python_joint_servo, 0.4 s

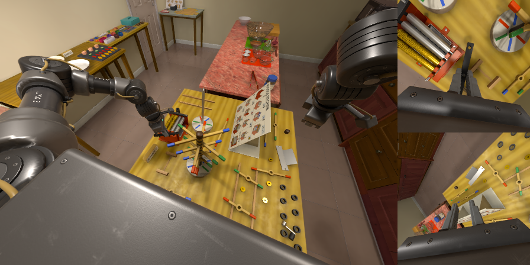R joints 128 16 -124 117 -74 0 117, 547 -222 419, 41 -29 -86, -81 32 -49, 26. L joints 87 59 -115 110 -53 -8 -101, 454 362 154, 10 -18 -98, -85 -53 1, 13. Torso joints 934. Base. Head 22 54. Camera 118 27 760, 55 22 -81, 37 -93 0
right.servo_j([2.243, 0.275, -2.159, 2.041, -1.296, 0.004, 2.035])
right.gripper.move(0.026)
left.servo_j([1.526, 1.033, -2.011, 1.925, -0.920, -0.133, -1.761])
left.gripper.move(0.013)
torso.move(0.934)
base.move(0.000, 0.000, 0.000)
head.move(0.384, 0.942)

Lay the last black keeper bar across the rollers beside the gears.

right.servo_j([2.244, 0.275, -2.159, 2.042, -1.296, 0.005, 2.035])
left.servo_j([1.555, 0.961, -2.041, 1.603, -0.911, 0.172, -2.388])
left.gripper.move(0.000)
head.move(0.383, 0.942)
